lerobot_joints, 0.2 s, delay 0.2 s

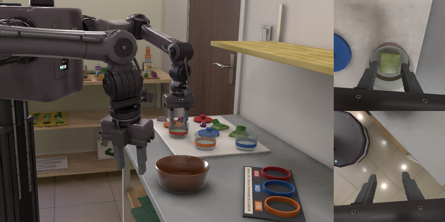R joints 108 68 -109 113 -77 12 55, 439 -272 135, 3 18 -98, 99 -17 -1, 46. L joints 104 72 -119 112 -74 -2 69, 406 348 57, 0 0 -100, -86 -51 0, 42. Torso joints 702. Base. Camera 732 -1066 490, -25 94 -25, 96 26 2
{"right_j1.pos": 107.8, "right_j2.pos": 67.6, "right_j3.pos": -108.8, "right_j4.pos": 112.5, "right_j5.pos": -76.6, "right_j6.pos": 11.7, "right_j7.pos": 55.0, "right_grip.pos": 42, "left_j1.pos": 104.4, "left_j2.pos": 72.5, "left_j3.pos": -118.9, "left_j4.pos": 112.0, "left_j5.pos": -74.0, "left_j6.pos": -1.6, "left_j7.pos": 68.6, "left_grip.pos": 38, "t1.pos": 701.6, "forward.pos": 0.0, "left.pos": 0.0, "turn_left.pos": 0.0}

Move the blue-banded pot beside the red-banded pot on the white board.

{"right_j1.pos": 107.8, "right_j2.pos": 67.6, "right_j3.pos": -108.8, "right_j4.pos": 112.5, "right_j5.pos": -76.6, "right_j6.pos": 11.7, "right_j7.pos": 55.0, "right_grip.pos": 42, "left_j1.pos": 107.5, "left_j2.pos": 76.3, "left_j3.pos": -113.5, "left_j4.pos": 109.6, "left_j5.pos": -74.4, "left_j6.pos": 3.7, "left_j7.pos": 67.7, "left_grip.pos": 75, "t1.pos": 701.4, "forward.pos": 0.0, "left.pos": 0.1, "turn_left.pos": 0.0}
